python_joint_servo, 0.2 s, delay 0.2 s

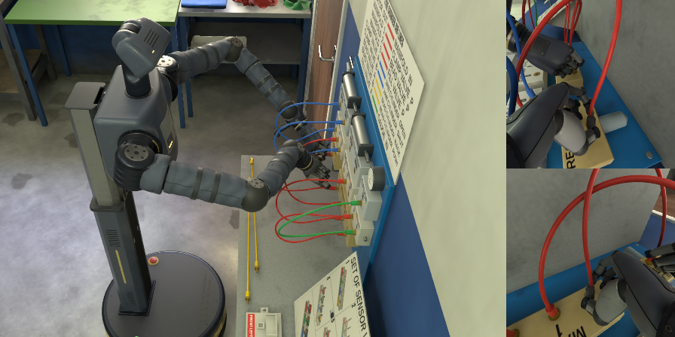R joints 75 4 -98 73 40 -60 -44, 648 42 933, 82 -36 -44, -5 72 -69, 0, tips 19 37 103, 20 53 105, 7 44 64, -10 41 58, -22 41 52. L joints 81 52 -113 88 33 4 -17, 647 221 933, 81 1 -58, -1 100 0, 0, tips 20 -39 103, 22 -55 106, 6 -43 69, -10 -40 62, -21 -40 56. Torso joints 757. Base. Camera 408 -1213 2197, -2 73 -68, 100 4 1
right.servo_j([1.308, 0.078, -1.705, 1.266, 0.692, -1.044, -0.776])
right.gripper.move(0.000)
right.move_thumb(0.019, 0.037, 0.103)
right.move_index(0.020, 0.053, 0.105)
right.move_middle(0.007, 0.044, 0.064)
right.move_ring(-0.010, 0.041, 0.058)
right.move_little(-0.022, 0.041, 0.052)
left.servo_j([1.408, 0.913, -1.973, 1.542, 0.581, 0.066, -0.296])
left.gripper.move(0.000)
left.move_thumb(0.020, -0.039, 0.103)
left.move_index(0.022, -0.055, 0.106)
left.move_middle(0.006, -0.043, 0.069)
left.move_ring(-0.010, -0.040, 0.062)
left.move_little(-0.021, -0.040, 0.056)
torso.move(0.757)
base.move(0.000, 0.000, 0.000)

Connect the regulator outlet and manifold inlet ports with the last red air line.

right.servo_j([1.307, 0.072, -1.702, 1.229, 0.696, -1.028, -0.796])
right.move_thumb(0.018, 0.039, 0.104)
right.move_index(0.020, 0.050, 0.105)
right.move_ring(-0.010, 0.042, 0.056)
right.move_little(-0.022, 0.041, 0.051)
left.servo_j([1.408, 0.904, -1.975, 1.529, 0.581, 0.068, -0.293])
left.move_thumb(0.018, -0.044, 0.102)
left.move_index(0.020, -0.049, 0.104)
left.move_middle(0.006, -0.043, 0.066)
left.move_ring(-0.010, -0.040, 0.059)
left.move_little(-0.021, -0.040, 0.054)
